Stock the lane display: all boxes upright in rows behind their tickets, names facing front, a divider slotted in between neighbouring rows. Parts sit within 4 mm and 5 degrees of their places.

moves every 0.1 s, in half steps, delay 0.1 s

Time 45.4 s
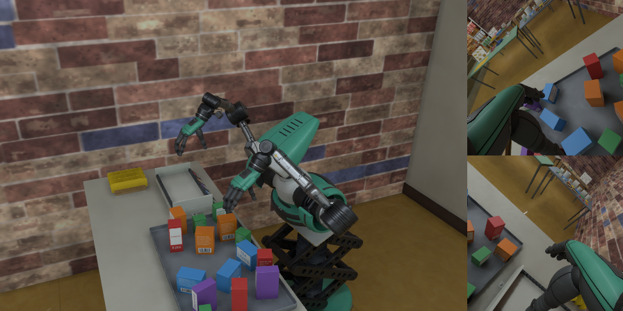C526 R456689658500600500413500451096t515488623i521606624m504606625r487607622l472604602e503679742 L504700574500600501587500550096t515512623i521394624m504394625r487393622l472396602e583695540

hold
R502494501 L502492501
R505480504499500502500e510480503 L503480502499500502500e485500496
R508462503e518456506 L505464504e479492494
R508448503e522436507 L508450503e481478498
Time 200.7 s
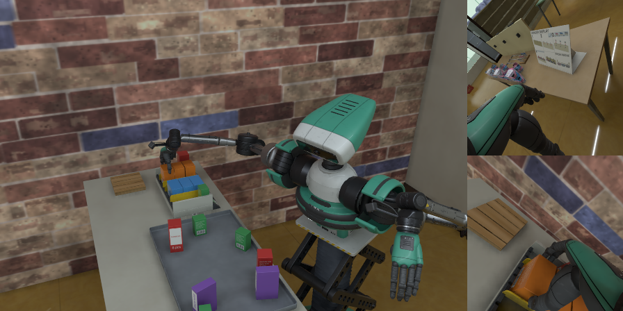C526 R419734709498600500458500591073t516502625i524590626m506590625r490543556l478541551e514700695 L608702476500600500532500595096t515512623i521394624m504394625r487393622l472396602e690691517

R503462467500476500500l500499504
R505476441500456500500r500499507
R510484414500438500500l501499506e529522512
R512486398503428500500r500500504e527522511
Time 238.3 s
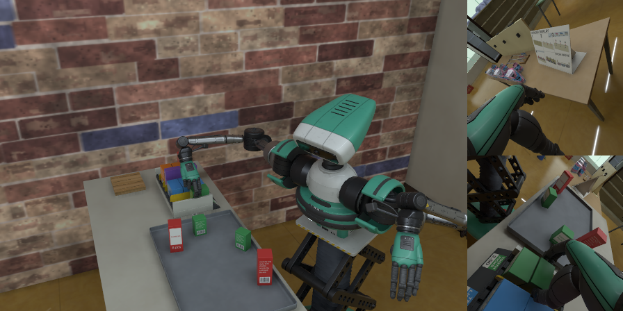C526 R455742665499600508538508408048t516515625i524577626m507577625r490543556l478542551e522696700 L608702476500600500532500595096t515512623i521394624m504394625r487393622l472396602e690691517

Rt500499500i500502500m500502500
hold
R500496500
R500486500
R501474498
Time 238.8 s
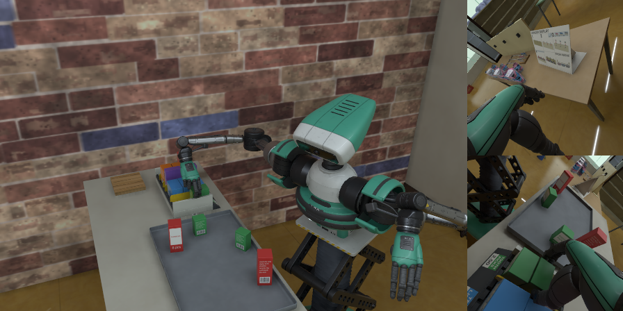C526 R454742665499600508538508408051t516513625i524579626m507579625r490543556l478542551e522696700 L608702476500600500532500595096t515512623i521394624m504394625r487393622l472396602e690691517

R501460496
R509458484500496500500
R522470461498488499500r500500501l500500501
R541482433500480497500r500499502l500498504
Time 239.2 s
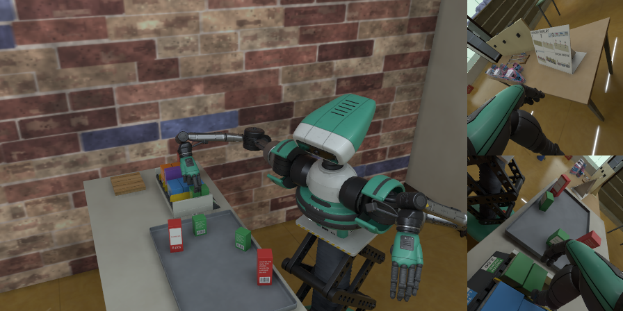C526 R456735663498600508540508409051t516513625i524579626m507579625r490543556l478542551e522695700 L608702476500600500532500595096t515512623i521394624m504394625r487393622l472396602e690691517

R555486408500474497500r500498506l501497504
R564488393498468496500r500499504l500499504e486504495
R570490385496466495500t499501500l501500502
R571490383495466496500r500500502l501500502
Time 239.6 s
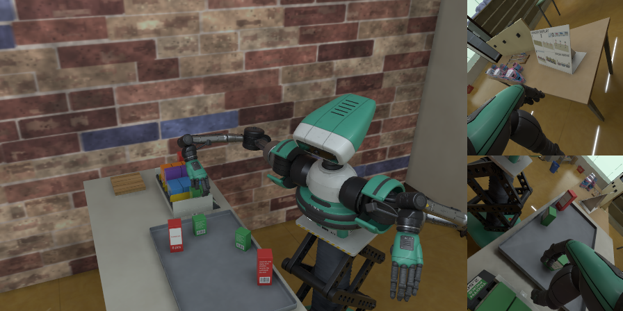C526 R467732644499600507557507418051t516513625i524579626m507579625r490541561l478540555e520695698 L608702476500600500532500595096t515512623i521394624m504394625r487393622l472396602e690691517

R573494384497466498500l501500502
R571492383497466498500r500500502
R570492382498466496500r500500502l500500502
R571492383496466495500r500500502
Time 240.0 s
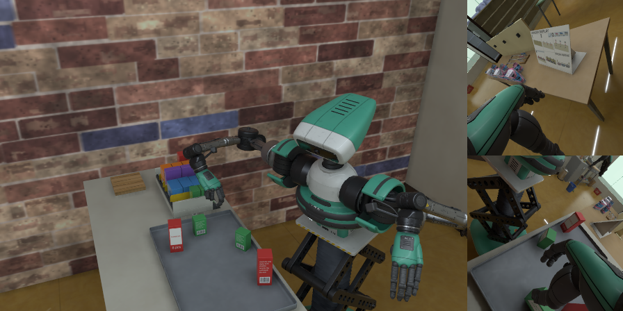C526 R481730620498600506575505434050t515514625i524579626m507579625r490541563l479540557e510692693 L608702476500600500532500595096t515512623i521394624m504394625r487393622l472396602e690691517

R572492382495466496500l500500502
R571492383495466496500r500499501
R571492383497466498500r500499501
R570492382497466498500
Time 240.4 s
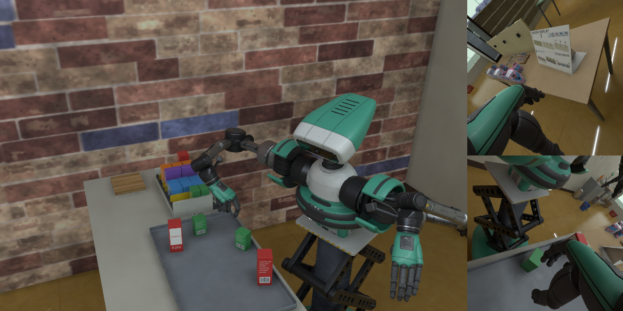C526 R495729597499600504589503454050t515514625i524579626m507579625r490541565l478539560e494689678 L608702476500600500532500595096t515512623i521394624m504394625r487393622l472396602e690691517

R571492380496466499500e427478382
R570492382494466498500e439472368
R570492382496466499500e451474360
R570494385497466498500e464482355
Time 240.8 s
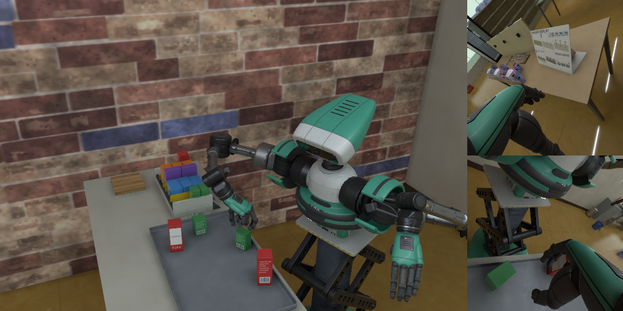C526 R509727573499600503597501477050t515514625i524579626m507579625r490540566l478540560e481684652 L608702476500600500532500595096t515512623i521394624m504394625r487393622l472396602e690691517

R569506389497468498500e479492356
R559508402496472499500e493496374
R544508425496478499500e503494404
R528504453496486499500
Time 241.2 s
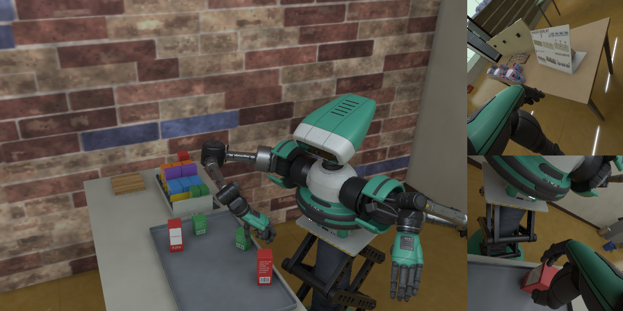C526 R522728552500600502600500498050t515514625i524579626m507579625r490540566l478540560e478682626 L608702475500600500532500595096t515512623i521394624m504394625r487393622l472396602e690692517

R511502478
hold
R498500499
hold
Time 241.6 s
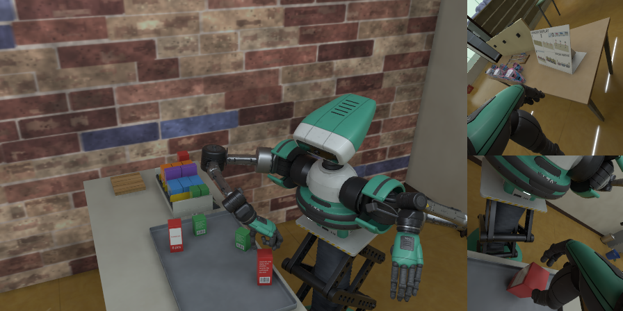C526 R524728548500600500600500502050t515514625i524579626m507579625r490540566l478540560e478682623 L608702476500600500532500595096t515512623i521394624m504394625r487393622l472396602e690691517

R500508497t500495500i500505500m500505501
R502528494502498501500t500494500i500506500m500507501
R502542494m500506500
R501546496
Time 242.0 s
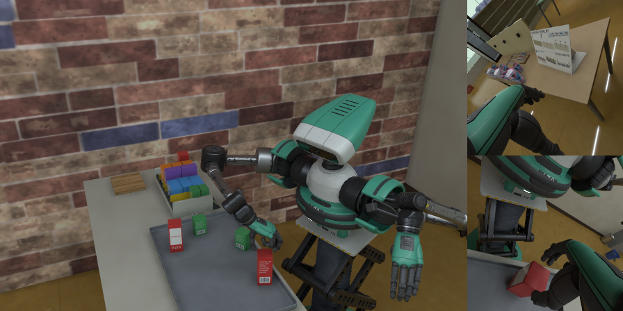C526 R524731547500600500600500502058t515511625i524583626m507583626r490540566l478540560e478683622 L608702476500600500532500595096t515512623i521394624m504394625r487393622l472396602e690691517

R498536499
R500518500
hold
hold
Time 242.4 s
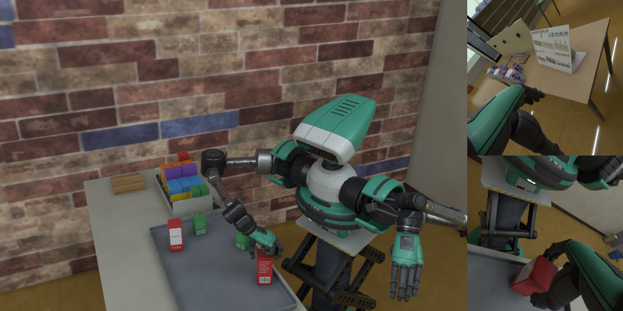C526 R524738546500600501600500503062t515508625i524585626m507586625r490540566l478540560e478687621 L608702476500600500532500595096t515512623i521394624m504394625r487393622l472396602e690691517

Rt500505500i500496500m500495500
hold
Ri500496500m500495500
Rt500504500i500495500m500495500
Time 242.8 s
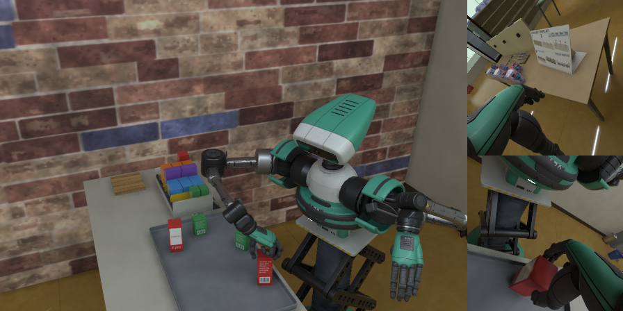C526 R524738546500600501600500503054t515513625i524582626m507582625r490540566l478540560e478686621 L608702476500600500532500595096t515512623i521394624m504394625r487393622l472396602e690691517

Rt500504500i500495500m500495500
Ri500495500m500495500
Rt500501500i500498500m500499500
Rt501508499i499496499m500496499r500500499l501500499
Rt501515497i499493498m499494498r500500497l501500497
Rt501518497i499492499m499492498
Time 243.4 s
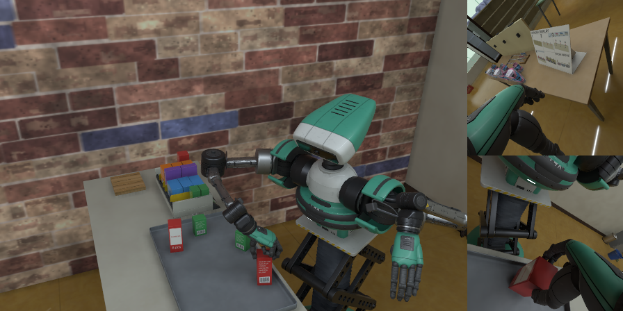C526 R524738546500600501600500503047t515515625i524578625m507578625r490540565l479540559e478686621 L608702476500600500532500595096t515512623i521394624m504394625r487393622l472396602e690691517

R496492499t501518497i499490499m500491498r500500497l501500497
R485476496500502500500r500500497l500500498
R462464491500506500500l500500498e501482506
R429464484500512500500r500500497l500500498e500482510
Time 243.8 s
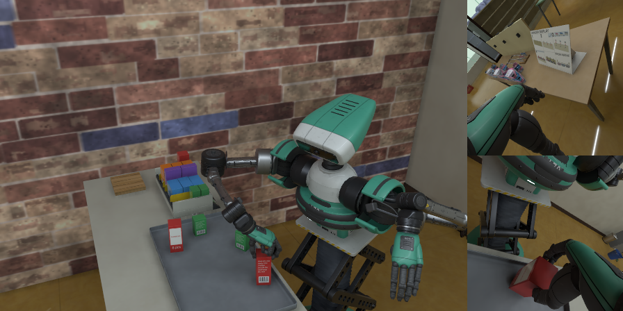C526 R523736546500600501600500502046t515516624i524577626m507577625r490540562l479540556e478686621 L608702476500600500532500595096t515512623i521394624m504394625r487393622l472396602e690691517

R399468481500516500500e500488507
R380468479500520500500m499491498r500501497l500501498e500494507
R371464482500522500500e502490501
R366460488499526502500e501490498
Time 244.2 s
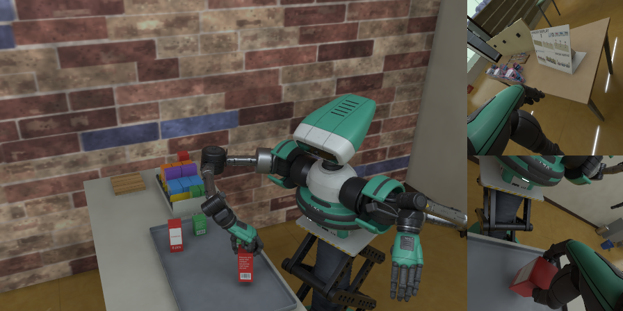C526 R501729542501600500599500490046t515516624i524577626m506577625r490540558l478540553e478683623 L608702476500600500532500595096t515512623i521394624m504394625r487393622l472396602e690692517

R368456498500528503500r500501499l500501498e502486497
R370454509500530503500e503486500
R375448526502532501500e502482504
R383444544500536500500r499501499e500482520
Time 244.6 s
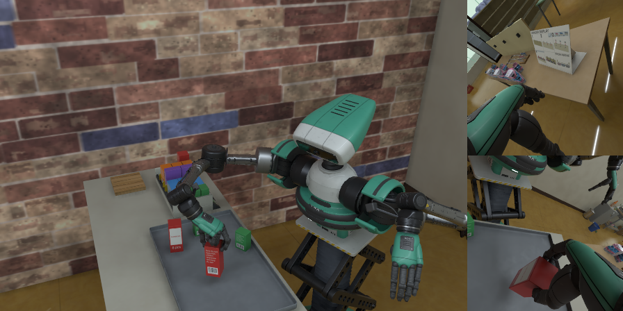C526 R474720543501600500595500470046t515516624i523577626m506577625r490541557l478541551e479681623 L608702476500600500532500595096t515512623i521394624m504394625r487393622l472396602e690691517

R398440565499538502500e497482540
R416440587500538503500e499484567
R439442607500538503500e503482592
R464446621500536500500
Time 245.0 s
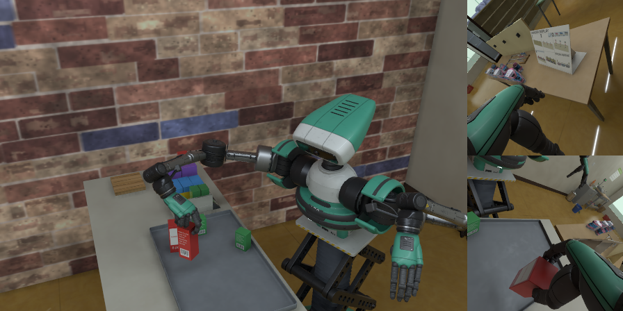C526 R456710555501600500586499449046t515516624i523577626m506577625r490542556l478542551e479678631 L608702476500600500532500595096t515512623i521394624m504394625r487393622l472396602e690692517

R488452629500534500500
R505462632500532500500
R517468633500530500500
R530474633501526498500
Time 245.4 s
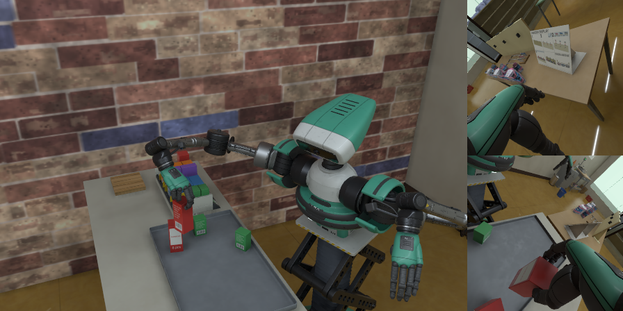C526 R452701580500600499571500430046t515516624i523577626m506577625r490542556l478542551e482678655 L608702476500600500532500595096t515512623i521394624m504394625r487393622l472396602e690691517

R536480631501524498500
R541482624501522498500t500518497r500501500
R539486607501518498500
R532490580501512498500
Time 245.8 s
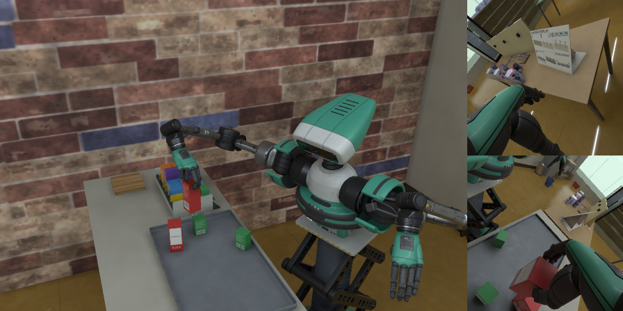C526 R460697610500600499556499417046t514516624i523577626m506577625r490542556l478542551e497687682 L608702476500600500532500595096t515512623i521394624m504394625r487393622l472396602e690691517

R521492549501506498500
R510496520501502498500
R502498504
hold
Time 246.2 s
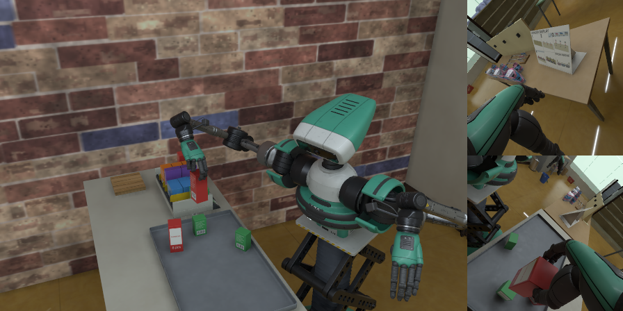C526 R464696619500600499552499415046t514516624i523577626m506577625r490543556l478542551e501689686 L608702476500600500532500595096t515512623i521394624m504394625r487393622l472396602e690691517

hold
B500498500
B498492498
B496482495
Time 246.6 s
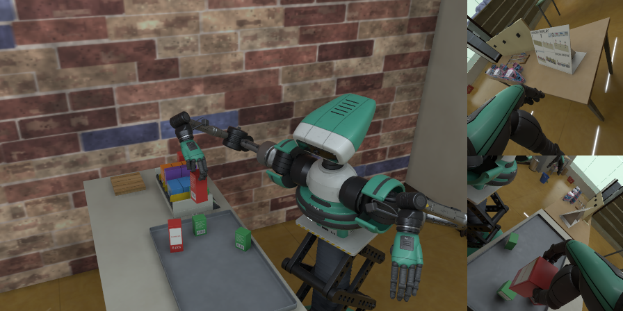C526 R464696619501600500552500415046t514516624i523577626m506577625r490543556l478542551e500689687 L608702476500600500532500595096t515512623i521394624m504394625r487393622l472396602e689691518

B494472493
B493463491
B491457489
B490452487
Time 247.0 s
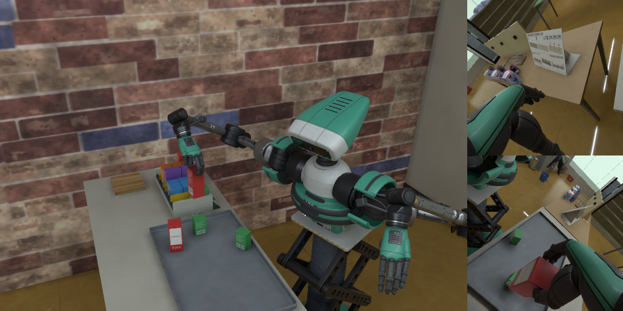C526 R459696630500600500551500414046t514516624i523577626m506577625r490543556l478542551e497689696 L601702484500600501533500594096t515512623i521394624m504394625r487393622l472396602e683691525

B489449487
B490449487
B490451488
B491456489
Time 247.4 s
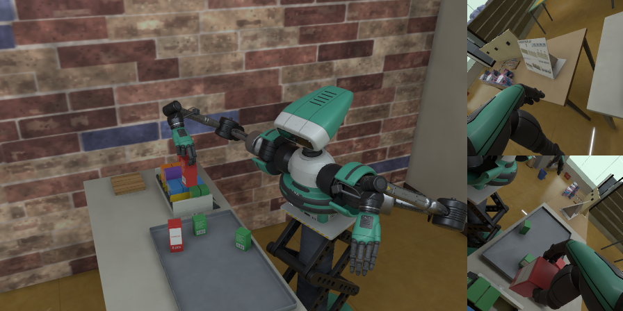C526 R449696656501600500547499412046t514516624i523577626m506577625r490543556l478542551e489689723 L584702505500600500537500593096t515512623i521394624m504394625r487393622l472396602e667691543

B492462490
B494471492
B496480495
B498490498
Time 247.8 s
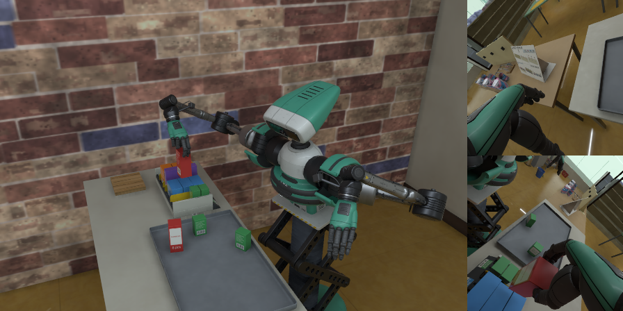C526 R443696673501600499545499411046t514516624i523577626m506577625r490543556l478542551e485689737 L574701519500600500540500592096t515512623i521394624m504394625r487393622l472396602e660691553

B499493498
B498487496
B497476494
B496466492
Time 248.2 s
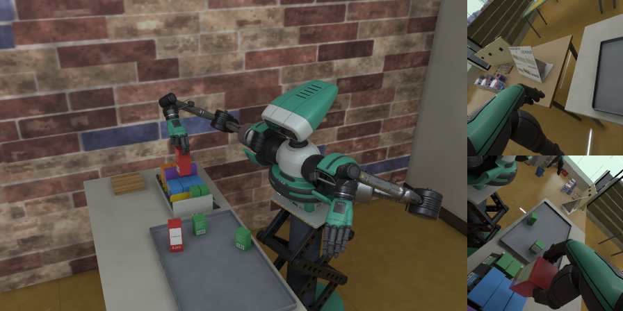C526 R442695676500600500544500410046t514516624i523577626m506577625r490543556l478542551e483689743 L572703521500600501540499591096t515512623i521394624m504394625r487393622l472396602e656691557

B496458490
B495452488
B494449487
B493448486
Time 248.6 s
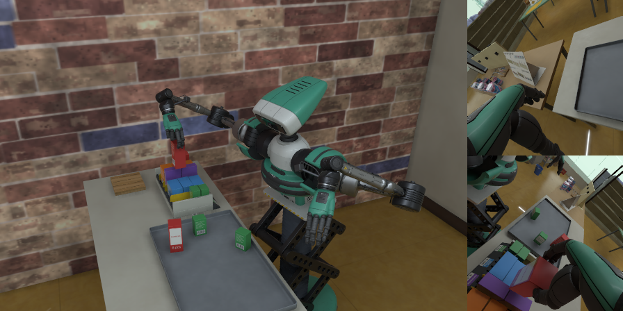C526 R433696697501600500541499409046t514516624i523577626m506577625r490543556l478542551e477689762 L559702538500600500543500590096t515512623i521394624m504394625r487393622l472396602e644691571

B494449487
B494452488
B495458489
B496466491
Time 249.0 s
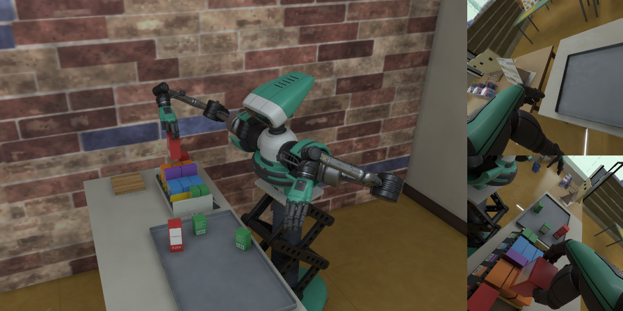C526 R426696720501600499538499408046t514516624i523577626m506577625r490543556l478542551e472689782 L545702556500600500546500589096t515512623i521394624m504394625r487393622l472396602e632691585

B498476494
B498487497
hold
hold
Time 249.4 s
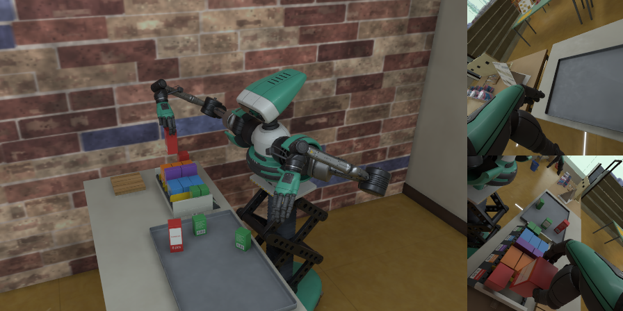C526 R422696730501600499537499407046t514516624i523577626m506577625r490543556l478542551e470689789 L539701564500600500548500588096t515512623i521394624m504394625r487393622l472396602e628691591

hold
R500498500
hold
hold
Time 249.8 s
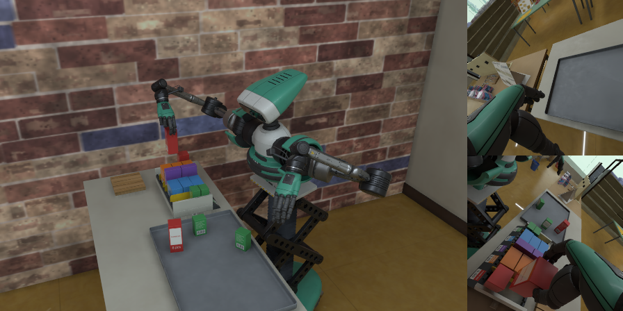C526 R423696729501600500537499407046t514516624i523577626m506577625r490543556l478542551e470689789 L540702564500600500548500588096t515512623i521394624m504394625r487393622l472396602e628691591

hold
R501498498
R498506496503500500500
R495520494506500499500
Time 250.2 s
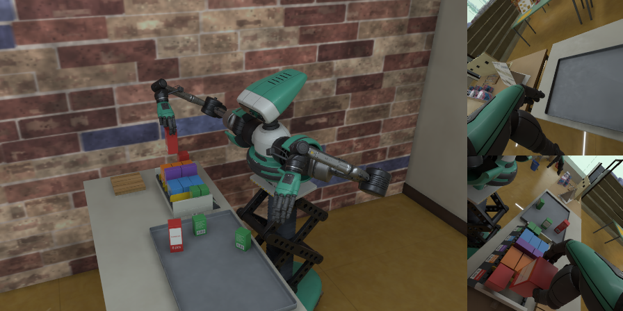C526 R423696729500600500537500407046t514516624i523577626m506577625r490543556l478542551e470689789 L540702564500600500548500588096t515512623i521394624m504394625r487393622l472396602e628691591

R495540494504500498500
R500556497
R504570501
R506578502
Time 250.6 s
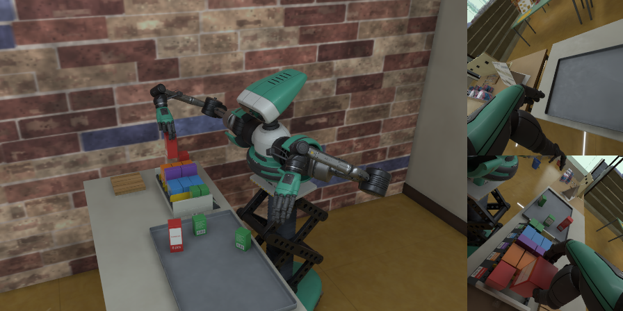C526 R422705728502600502537501407046t514516624i523577626m506577625r490543556l478542551e473690790 L540702564500600500548500588096t515512623i521394624m504394625r487393622l472396602e628691590

R503582502
R503580502
R503572502
R504562501
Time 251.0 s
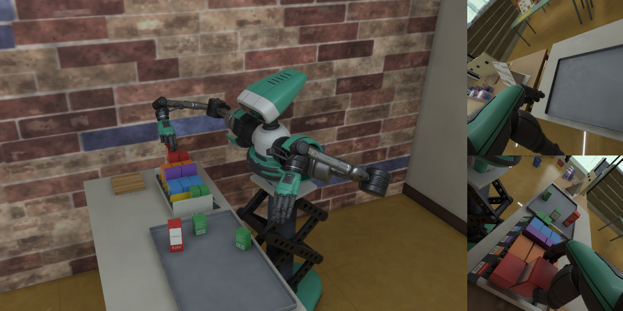C526 R423720729502600502537501407046t514516624i523577626m506577625r490543556l478542551e476692793 L540702564500600500548500588096t515512623i521394624m504394625r487393622l472396602e628691591

R504548501
R504536501t502518497
R503520502
hold
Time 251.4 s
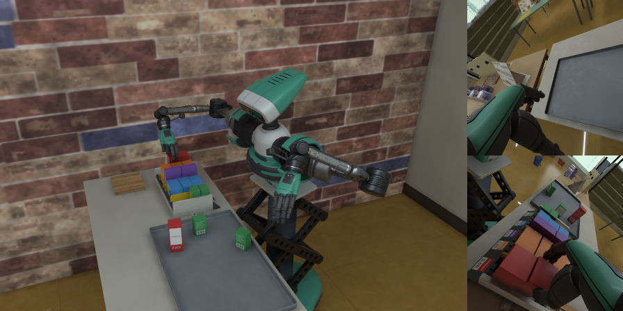C526 R423732729502600502537501407046t514516624i523577626m506577625r490543556l478542551e479692794 L540702564500600500548500588096t515512623i521394624m504394625r487393622l472396602e628691591

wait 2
Rt501513498i500493499m500493498
Rt500504500i500498500m500498500
Rt500499500i500501500m500501500
R499500502t500499500i500501500m500501500
R500490500t500499500i500502500m500502500
R501478498t500498500i500502500m500502500
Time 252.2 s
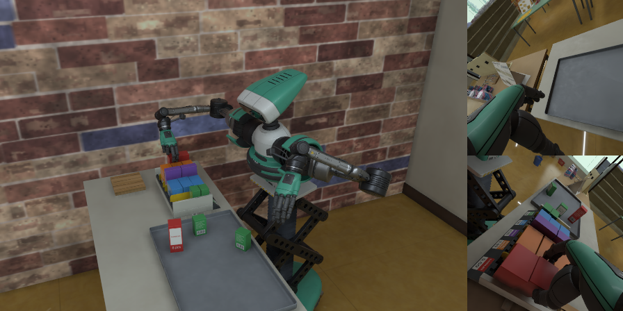C526 R423732729501600502537501407049t514514624i524579626m506579625r490543556l478542551e479692794 L540702564500600500548500588096t515512623i521394624m504394625r487393622l472396602e628691591

R501462496t500495500i500505500m500505500r500499501l500499501
R496454489499502502500t501494500i500506500m500506500r500498504
R485460464499506502500r500499503l501498505
R475474433500510500500r500499507l501499504
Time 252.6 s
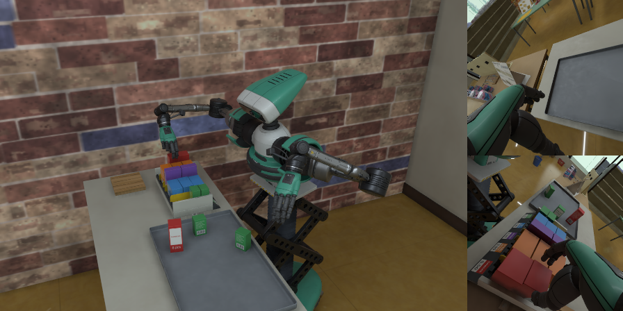C526 R423725728501600502536501407059t514510624i524584626m506583625r490542558l478541552e478692793 L540702564500600500548500588096t515512623i521394624m504394625r487393622l472396602e628691591

R465482401500516500500r500499505l501498504
R461486380500522500500r500499505l501499503
R465494368500528503500r500500502
R471500363500532503500r500500502l500500502e437482444
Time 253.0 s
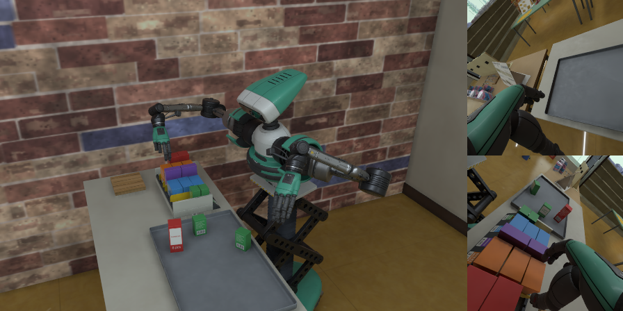C526 R417721710501600502526501403063t515508624i524585626m506585625r490540564l479538557e466689786 L540702564500600500548500588096t515512623i521394624m504394625r487393622l472396602e628691591

R478506360498536503500e440480440
R485506358498540503500e446476436
R495510358498544503500l500501501e449478431
R502506358498548503500
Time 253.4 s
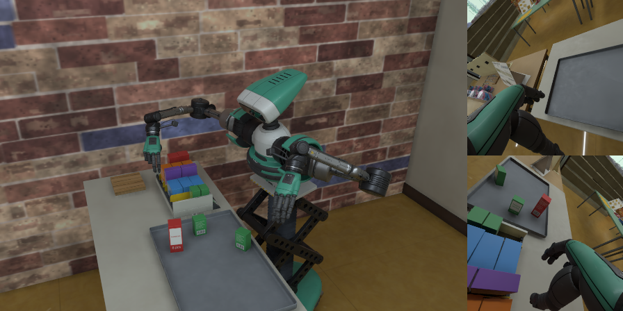C526 R412722682501600502502502400063t515507624i524585626m506586625r490540566l479538559e454685773 L540702564500600500548500588096t515512623i521394624m504394625r487393622l472396602e628691591

R511508360498550503500
R521508360498554503500
R530510362498556503500e464466395
R537510362498560503500e472460381
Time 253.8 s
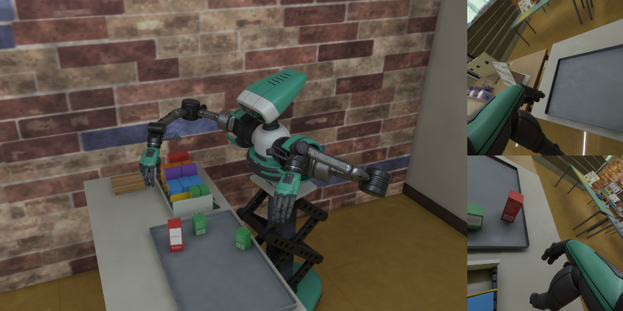C526 R414724650501600502463502407063t515507624i524586626m506586625r490540566l478539560e442678751 L540702564500600500548500588096t515512623i521394624m504394625r487393622l472396602e628691590

R544510365499564504500e482460368
R552510369499566504500e495462348
R560510372499568504500e512470336
R564510376498568503500e529480329
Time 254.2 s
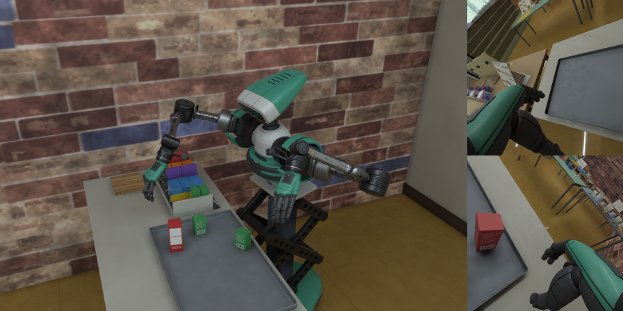C526 R421726626501600501431502427063t515507624i524586626m506586625r490540566l478539560e440673729 L540702564500600500548500588096t515512623i521394624m504394625r487393622l472396602e628691590

R568508381498568503500e548490331
R569506392498566503500e565500338
R559506416499552504500e565508371
R544504443499538502500e555506411
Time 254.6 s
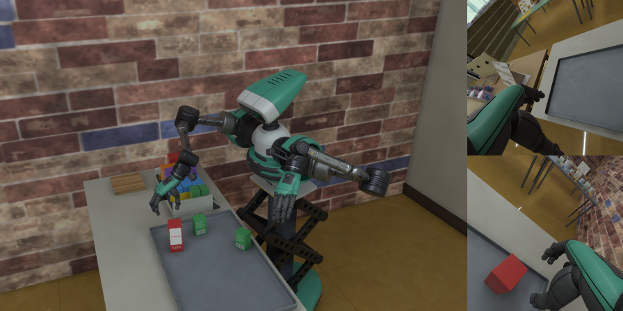C526 R434728602501600500406501467063t515507624i524586626m506586625r490540566l478539560e448670696 L540702564500600500548500588096t515512623i521394624m504394625r487393622l472396602e628691590

R522500471499520502500e532504454
hold
hold
hold
